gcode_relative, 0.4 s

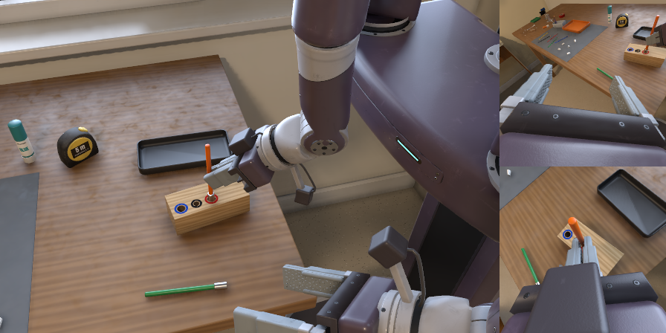R 354 -124 903, 61 -43 -66, -60 -80 -3, 7. L 372 180 1016, 67 -66 -34, -73 -54 -41, 94. Camera 479 421 1475, -23 -67 -70, -95 32 0

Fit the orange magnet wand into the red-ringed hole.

T1 G91 G1 X-0.6 Y-0.2 Z-8.6 A0.0 B0.0 C0.0 S0.0
